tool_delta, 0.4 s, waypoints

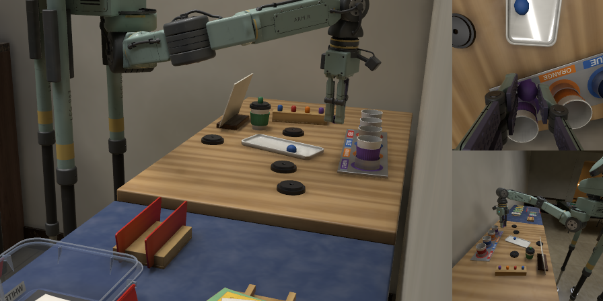R 266 328 1340, -1 100 1, 55 -1 84, 23. Base. Camera 445, 1 30 95, 100 -3 0

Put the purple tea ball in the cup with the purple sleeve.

R423492499500498508492 B500500500
